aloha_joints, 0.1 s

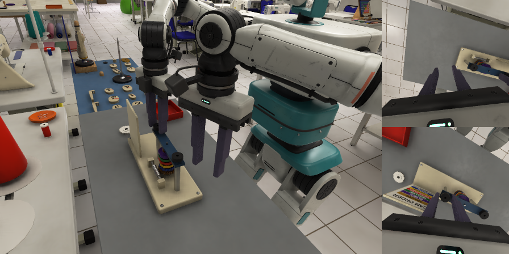R joints 114 20 -112 88 -67 78 44, 484 -76 149, 1 0 -100, -30 95 0, 40. L joints 105 40 -89 97 -78 99 -99, 466 187 205, 0 0 -100, 39 -92 0, 44. Torso joints 343. Base. Camera 673 502 532, -39 -75 -54, -90 44 4
[1.825, 0.702, -1.546, 1.689, -1.355, 1.736, -1.734, 0.34, 1.987, 0.341, -1.956, 1.533, -1.166, 1.362, 0.767, 0.31, 0.343, 0.000, 0.000, 0.000]

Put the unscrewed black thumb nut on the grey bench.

[1.823, 0.703, -1.547, 1.691, -1.356, 1.734, -1.734, 0.34, 2.030, 0.323, -2.020, 1.531, -1.111, 1.317, 1.219, 0.31, 0.344, 0.000, 0.000, 0.000]
